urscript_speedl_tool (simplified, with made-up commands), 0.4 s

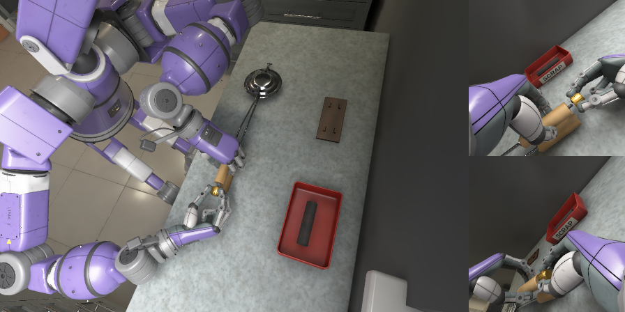R -135 565 191, 33 0 95, 93 20 -32, 13, tips 14 32 124, 23 59 126, 6 62 125, -10 43 56. L -111 563 252, -1 100 -1, -91 0 41, 19, tips 15 -27 124, 21 -61 125, 5 -61 125, -13 -59 121. Base. Camera 633, -14 89 44, 99 16 0

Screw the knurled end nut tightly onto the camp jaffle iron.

right: speedl(in_tool([0.002, 0.000, 0.019, 0.00, 0.00, 0.00]), a=5)
right: rq_move(255)
right: set_thumb([0.000, 0.000, 0.000])
right: set_index([0.000, 0.000, 0.000])
right: set_middle([0.000, 0.000, 0.000])
right: set_ring([0.000, 0.000, 0.000])
left: speedl(in_tool([0.000, 0.000, 0.000, 0.00, 0.00, 0.00]), a=5)
left: rq_move(245)
left: set_thumb([0.000, 0.000, 0.000])
left: set_index([0.000, -0.003, 0.001])
left: set_middle([0.000, 0.000, 0.000])
left: set_ring([0.000, 0.000, 0.000])
set_base([0.000, 0.000, 0.000])
